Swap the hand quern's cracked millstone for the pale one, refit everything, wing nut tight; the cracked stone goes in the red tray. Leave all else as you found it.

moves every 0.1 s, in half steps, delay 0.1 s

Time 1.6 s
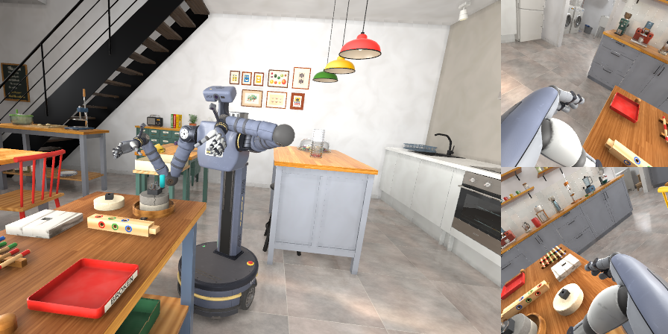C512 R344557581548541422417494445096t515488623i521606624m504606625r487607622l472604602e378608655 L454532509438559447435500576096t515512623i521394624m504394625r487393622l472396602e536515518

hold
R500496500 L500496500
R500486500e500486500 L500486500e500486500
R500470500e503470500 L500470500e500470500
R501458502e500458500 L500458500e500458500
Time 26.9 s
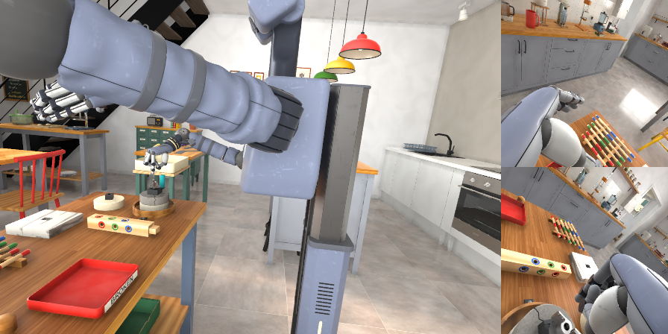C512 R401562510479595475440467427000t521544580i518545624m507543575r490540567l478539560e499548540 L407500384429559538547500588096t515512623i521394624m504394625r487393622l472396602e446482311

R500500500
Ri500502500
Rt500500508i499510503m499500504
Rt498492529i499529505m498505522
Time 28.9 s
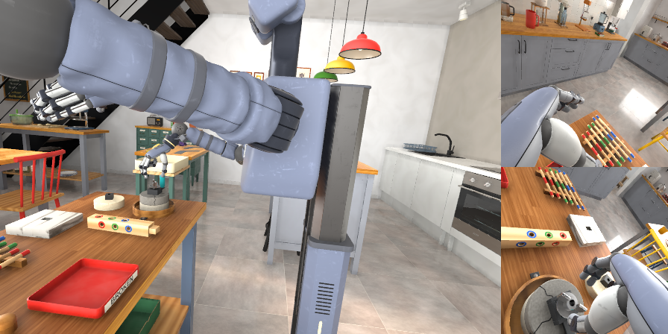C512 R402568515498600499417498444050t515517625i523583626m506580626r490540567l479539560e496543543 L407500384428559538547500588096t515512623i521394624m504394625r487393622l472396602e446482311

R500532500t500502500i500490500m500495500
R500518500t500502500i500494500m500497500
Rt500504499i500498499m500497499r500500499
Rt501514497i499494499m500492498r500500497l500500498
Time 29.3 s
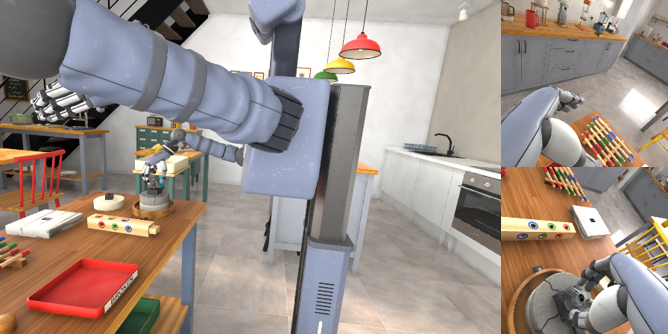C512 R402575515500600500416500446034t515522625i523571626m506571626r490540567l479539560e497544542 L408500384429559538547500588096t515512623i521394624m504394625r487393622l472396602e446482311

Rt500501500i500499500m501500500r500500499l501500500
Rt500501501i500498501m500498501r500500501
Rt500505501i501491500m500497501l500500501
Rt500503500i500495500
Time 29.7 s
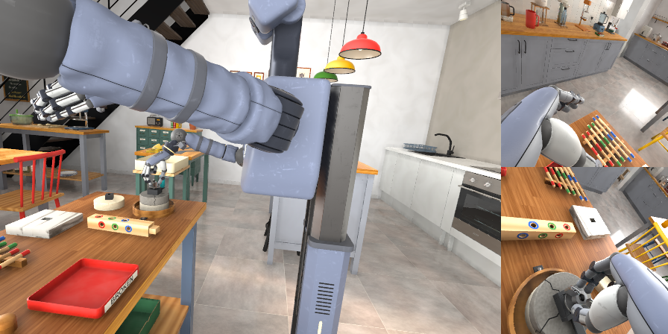C512 R403575515500600500416500446026t515527624i523568625m507567625r490540565l479539559e497545542 L408500384429559538547500588096t515512623i521394624m504394625r487393622l472396602e446482311

Rt500505500i500494500m500495500
Rt500501500i500499500m500499500
Rt501511497i499494498m500495498r500500498l501500499
Rt502522492i498489496m499490495r500500497l501500497
Rt502524491i498489496m499489495
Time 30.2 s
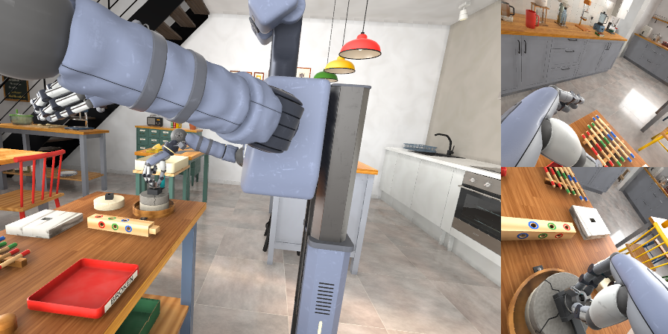C512 R402575515500600500416500446016t515531624i524562626m506563626r490540566l478539560e497545542 L408500384429559538547500588096t515512623i521394624m504394625r487393622l472396602e446482311

Rt501518494i499492497m500491496r500500497l501500497
Rr500500497l501501497
R500496500
Rr500500497l500500498
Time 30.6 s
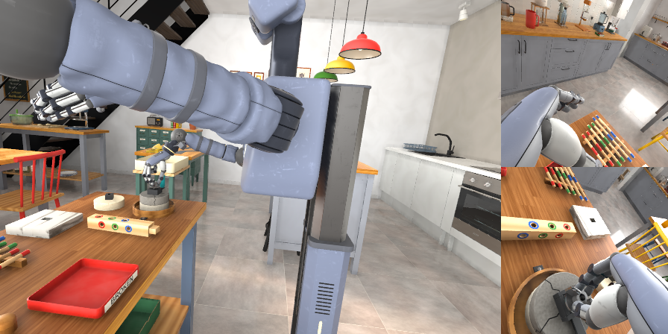C512 R403575515500600500416500446013t516533624i524560625m506563625r490540562l479539556e497545542 L408500384429559538547500588096t515512623i521394624m504394625r487393622l472396602e446482311

R500494500l500500498
Rr500501497l500500498
R500494500
R499492498r500501498l500501498
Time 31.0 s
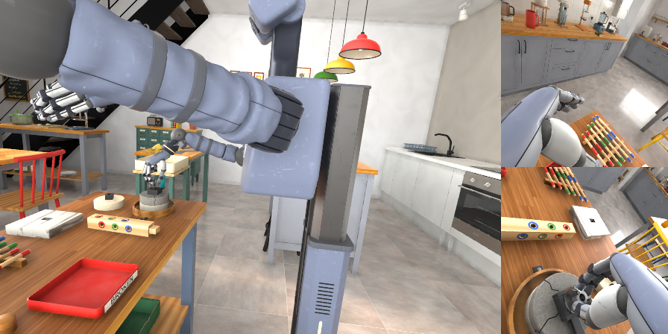C512 R403574515500600500416500446013t516533624i524560625m507563625r490540559l479540553e497544542 L408500384429559538547500588096t515512623i521394624m504394625r487393622l472396602e446482311

R499490498
R502486499
R502480499t501519493m499490496r499501499l500501499
R502470499500502500500t501522492i498491497m499489495
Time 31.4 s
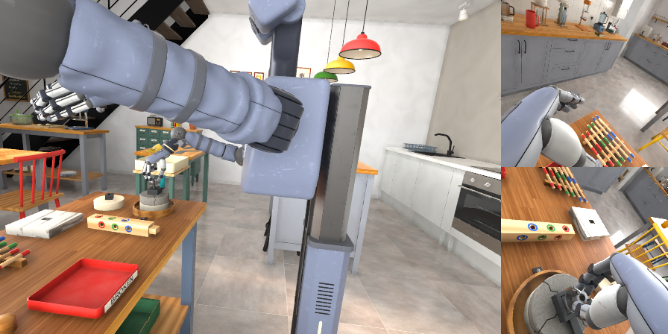C512 R402572515500600500416500446013t516533624i524560625m507563625r490541557l478541551e497544542 L407500384429559538547500588096t515512623i521394624m504394625r487393622l472396602e446482311

R504466492t502524490i498489496m499487494r500501499
R514480475500508500500t502525490r500502499
R525500454500516500500
R535528436500522500500
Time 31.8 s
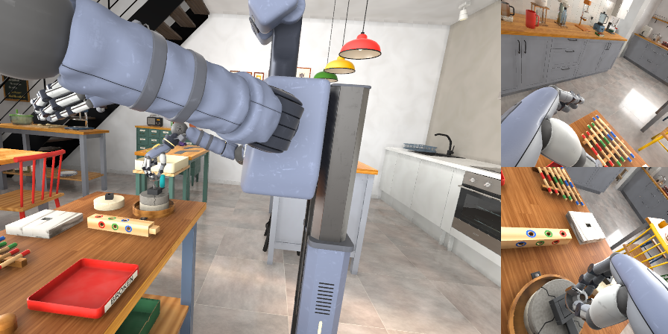C512 R404567513500600500415500448013t515534624i524560625m506563625r490542556l478542551e497542543 L407500384429559538547500588096t515512623i521394624m504394625r487393622l472396602e446482311

R537548427500526500500
R539560423500526500500
R539560423500526500500
R539560425500526500500
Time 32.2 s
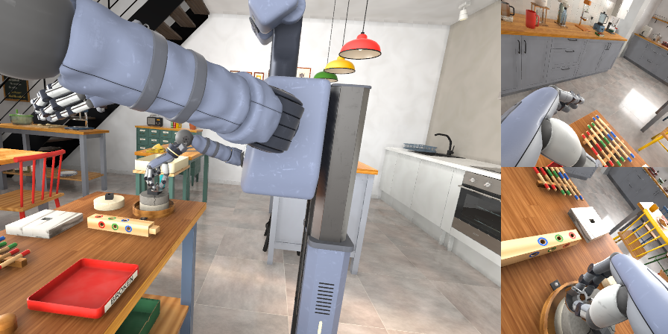C512 R411575498500600500407500464013t515534624i524560625m506563625r490543556l478542551e503549540 L408500384429559538547500588096t515512623i521394624m504394625r487393622l472396602e446482311

R537558429500524500500
R531558442500520500500
R523558458500516500500
R515558474500510500500
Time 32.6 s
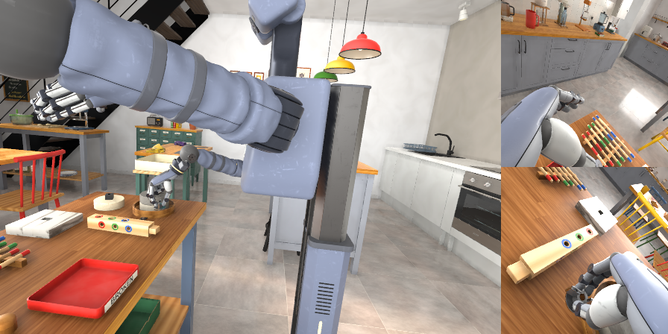C512 R419588483500600500402500481013t515534624i524560625m506563625r490543556l478542551e508559532 L408500384429559538547500588096t515512623i521394624m504394625r487393622l472396602e446482311

R508552484500506500500
R504544492
R502532499
R502518499
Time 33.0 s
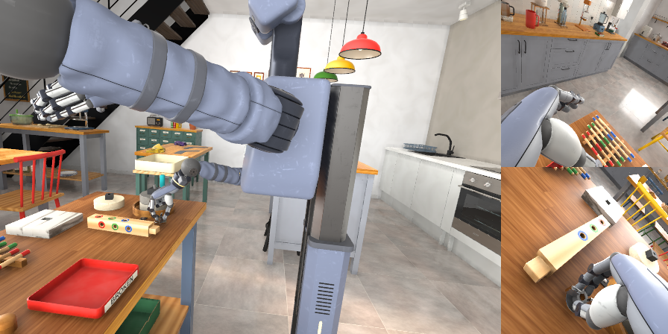C512 R421599479500600500401500487013t515534624i524560625m506563625r490543556l478542551e512564527 L408500384429559538547500588096t515512623i521394624m504394625r487393622l472396602e446482311

hold
R500500500
hold
Rt501519493i498491497m500490495
Rt500506498i499497499m500496499
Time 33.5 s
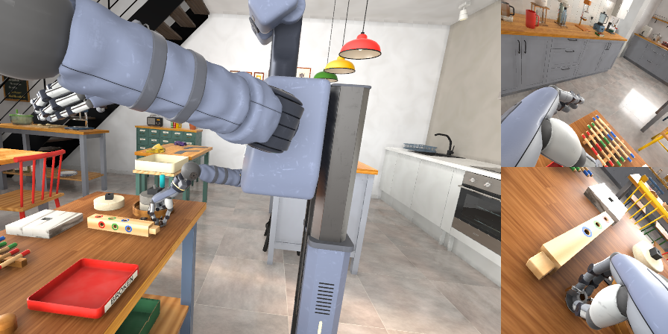C512 R421602479500600500401500486013t515534624i524560625m506563625r490543556l478542551e512565526 L408500384429559538547500588096t515512623i521394624m504394625r487393622l472396602e446482311

R500496500t500499500i500501500m500501500
Rt500498500i500502500m500502500
R500492500t500498500i500503500m500503500
R500480500t500497500i500504500m500504500
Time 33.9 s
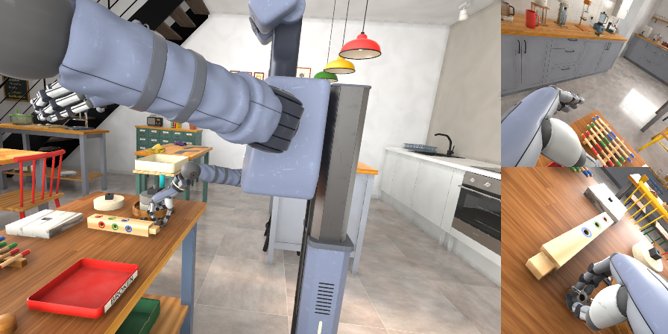C512 R421602479500600500401500486017t515531624i524562625m506565625r490543556l478542551e512565526 L408500384429559538547500588096t515512623i521394624m504394625r487393622l472396602e446482311

R500464503t500488500i500512500m500511500r500498504l500499504
R496448508503502500500t500481500i500518500m500517500r500499503l500499503
R490438517504504499500m500513500r500498507l501498506
R481432534509506498500r500499504l500499503
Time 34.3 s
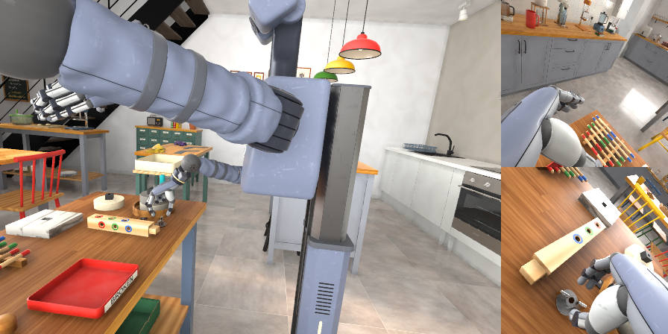C512 R421593480499600501401500487045t515517624i524577625m506579626r490542559l478541553e510563527 L408500384428559538547500588096t515512623i521394624m504394625r487393622l472396602e446482311

R474434552514508499500r500500504
R467442565518512501500r500500502l500500502
R463450573520514500500r500500502
R461452577520514500500r500500502
